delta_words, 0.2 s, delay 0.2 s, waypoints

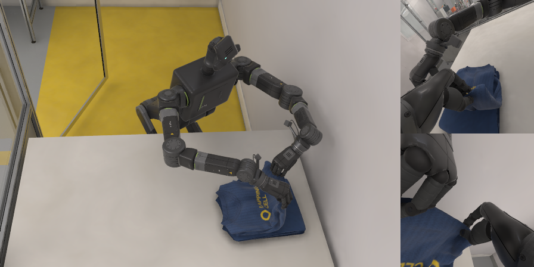R 453 1474 922, 39 90 -21, 87 -43 -22, 3, tips 18 34 125, 22 53 126, 9 53 128, -13 48 122, -28 49 110. L 429 1474 1079, -16 99 5, 74 9 66, 2, tips 14 -34 125, 21 -52 126, 1 -50 126, -12 -48 121, -27 -49 109. Base. Camera 2465, 6 76 65, 100 -8 0

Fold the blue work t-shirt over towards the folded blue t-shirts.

R left 45 up 49 near 1 tipaway 0 close 3t502536483i497477489m496486492r500501500l500500500 L left 43 up 48 tipnear 2 ccw 1 tipleft 7 close 2t505463483i498523489m503511494r501503499l500499500 B500500500
